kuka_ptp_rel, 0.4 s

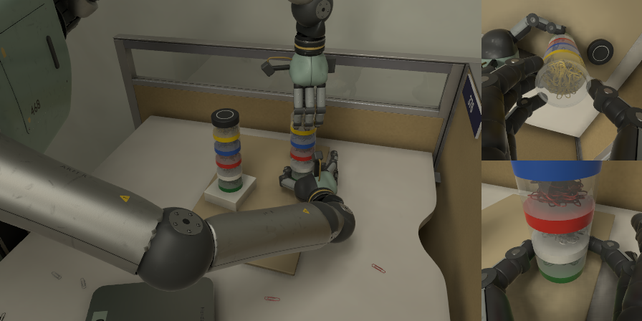R joints 64 17 -94 54 -13 51 138, 620 106 39, -7 98 -19, 99 9 7, 51, tips 0 -36 144, 23 78 145, 0 32 146, -23 77 145. L joints 122 11 -132 79 -61 37 64, 618 112 182, 0 0 -100, 4 100 0, 53, tips 0 37 145, 23 -28 147, 0 -34 147, -23 -23 146. Torso joints 636. Base. Camera 468 -632 609, 0 81 -59, 100 -4 -5

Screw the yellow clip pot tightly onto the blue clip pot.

R: PTP_REL {A1 -0.05, A2 -0.09, A3 -0.03, A4 -0.19, A5 0.03, A6 0.11, A7 -0.04}
R: GRIP(36.1)
L: PTP_REL {A1 0.26, A2 -0.04, A3 -0.43, A4 0.60, A5 0.57, A6 -0.26, A7 -49.01}
L: GRIP(38.3)
L: SET_thumb({thumb_x 0.0, thumb_y -1.5, thumb_z -0.1})
L: SET_index({index_x 0.0, index_y 1.8, index_z -0.7})
L: SET_middle({middle_x 0.0, middle_y 0.9, middle_z -0.4})
L: SET_ring({ring_x 0.0, ring_y 2.4, ring_z -0.8})
